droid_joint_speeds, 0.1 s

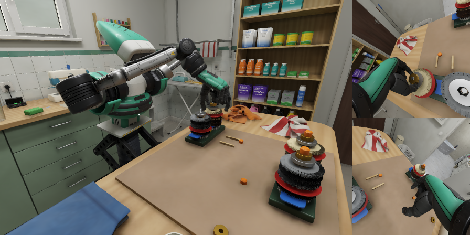R joints 114 48 -82 97 85 -76 38, 569 -134 229, -2 8 -100, 97 26 0, 41, tips 15 8 125, 15 85 126, 7 43 74, -10 41 66, -21 39 60. L joints 141 38 -114 117 85 -87 103, 483 120 172, 0 -1 -100, -87 -49 1, 17, tips 14 -25 125, 15 -71 126, 6 -43 73, -10 -40 65, -21 -39 58. Torso joints 217. Base. Camera 734 -709 413, -46 82 -35, 88 48 -3

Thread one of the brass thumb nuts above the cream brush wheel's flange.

[-0.01, 0.03, 0.00, 0.00, 0.01, 0.01, -0.02, 0.57, 0.000, 0.000, 0.000, 0.000, 0.000, 0.000, 0.000, 0.000, 0.000, 0.000, 0.000, 0.000, 0.000, 0.000, 0.000, -0.01, -0.04, 0.01, -0.02, 0.01, -0.01, 0.01, 0.99, 0.002, -0.033, -0.007, 0.006, 0.039, -0.010, 0.006, 0.002, -0.020, 0.000, 0.000, -0.017, 0.007, 0.001, -0.021, 0.000, 0.000, 0.000, 0.00]
